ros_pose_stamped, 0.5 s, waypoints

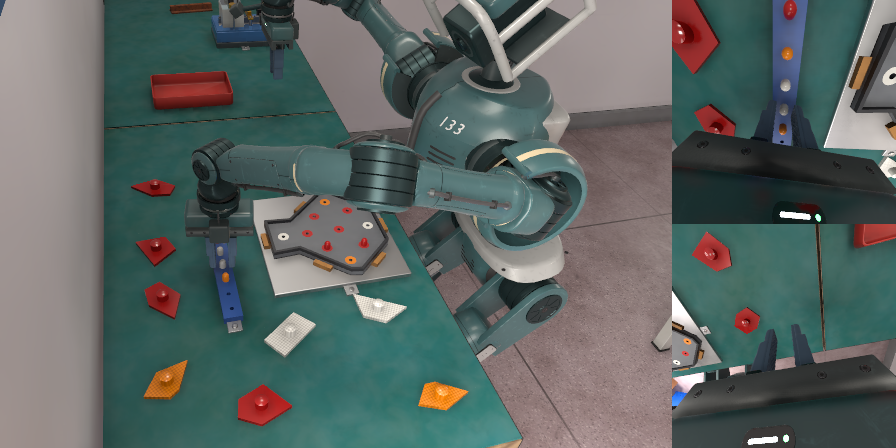R 329 -383 172, 0 0 -100, 1 -100 0, 22. L 516 55 32, 0 1 -100, -99 17 0, 22. Base. Camera 588 813 762, -26 -72 -64, -96 28 8
right_pose: {position: {x: 0.3287, y: -0.3829, z: 0.1724}, orientation: {x: 1.000, y: 0.005, z: -0.001, w: 0.001}}
right_gripper: {position: 0.0216}
left_pose: {position: {x: 0.5157, y: 0.0550, z: 0.0318}, orientation: {x: -0.644, y: 0.765, z: 0.002, w: 0.004}}
left_gripper: {position: 0.0223}
base: {forward: 0.0000, left: 0.0000, turn_left: 0.000}

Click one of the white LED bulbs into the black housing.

right_pose: {position: {x: 0.3287, y: -0.3827, z: 0.1724}, orientation: {x: 1.000, y: 0.005, z: -0.001, w: 0.001}}
left_pose: {position: {x: 0.5159, y: 0.0552, z: 0.0286}, orientation: {x: -0.644, y: 0.765, z: 0.001, w: 0.005}}
left_gripper: {position: 0.0003}
